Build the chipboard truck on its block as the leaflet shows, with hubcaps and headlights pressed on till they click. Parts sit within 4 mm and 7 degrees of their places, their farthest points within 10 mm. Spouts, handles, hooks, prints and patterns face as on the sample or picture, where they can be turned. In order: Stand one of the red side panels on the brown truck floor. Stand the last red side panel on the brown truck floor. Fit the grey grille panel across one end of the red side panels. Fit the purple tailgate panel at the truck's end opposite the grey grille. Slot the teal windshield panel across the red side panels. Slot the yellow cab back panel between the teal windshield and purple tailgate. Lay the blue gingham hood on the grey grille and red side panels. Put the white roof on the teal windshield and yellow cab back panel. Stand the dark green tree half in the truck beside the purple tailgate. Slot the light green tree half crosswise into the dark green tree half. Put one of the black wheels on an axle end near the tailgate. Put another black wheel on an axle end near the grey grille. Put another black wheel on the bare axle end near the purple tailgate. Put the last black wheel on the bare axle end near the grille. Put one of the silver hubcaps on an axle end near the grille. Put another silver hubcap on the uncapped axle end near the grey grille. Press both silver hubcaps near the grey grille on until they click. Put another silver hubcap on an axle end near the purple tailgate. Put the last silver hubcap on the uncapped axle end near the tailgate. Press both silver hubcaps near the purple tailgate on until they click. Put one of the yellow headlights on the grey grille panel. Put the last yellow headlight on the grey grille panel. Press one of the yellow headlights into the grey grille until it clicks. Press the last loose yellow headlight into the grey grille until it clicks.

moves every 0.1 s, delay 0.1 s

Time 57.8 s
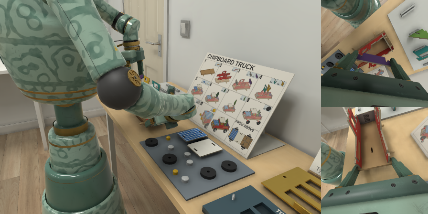C523 R498606459466560572590500543091e477541368 L475572487509599494542502591091e451518561

L536477452498533498500
L534484455498531497500e525498459
L527507464498525497500
L519531475498517498500
L510548487499509498500
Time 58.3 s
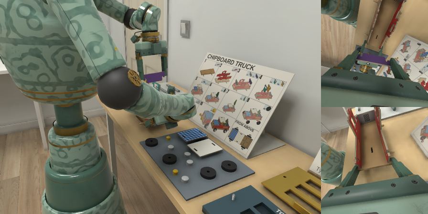C523 R498606459466560572590500543091e477541368 L493564463507599486585502553091e467516539

L503554497
L499546501500500499500
L498532502
L498519502
L499510501
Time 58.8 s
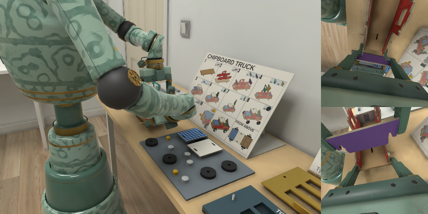C523 R498606459466561572590500543091e477541368 L496587459507599485589501545091e460528533

hold
L499501500
hold
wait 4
L500500500
L500501500501500499500
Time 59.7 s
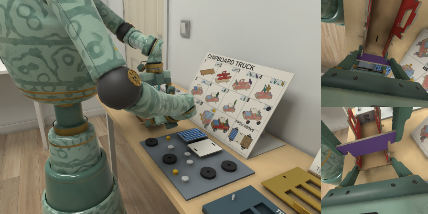C523 R498606459466560572590500543091e477541368 L496589459507599485589501546091e459529533

L500502500501500498500
L500502500501501497500
L500503500501501498500
L500504500501500499500
L500505500
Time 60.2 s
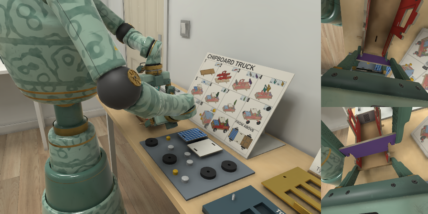C523 R498606459466561572590500543091e477541368 L496591459510599487589497545091e459530532

L499505500
L499505500
L499505500
L499505500
L499506500
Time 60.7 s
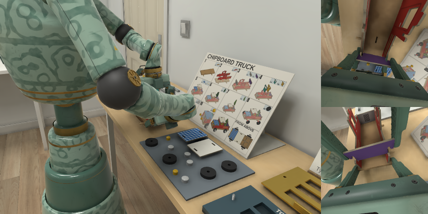C523 R498606459466560572590500543091e477541368 L496594459511599487589496545091e458531531

L499505500
L498504500
L498503499500500502500
L498503500499500503500
L499503500498500505500
